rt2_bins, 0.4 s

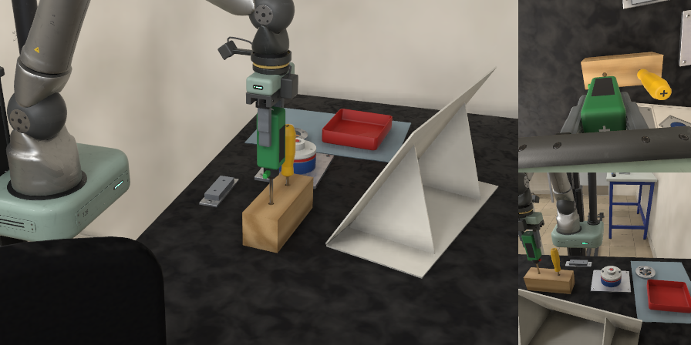R 548 -17 937, 0 0 -100, 7 100 0, 42. Camera 929 -1154 1441, -30 85 -44, 94 33 0

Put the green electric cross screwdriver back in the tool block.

0 128 128 105 128 128 128 181
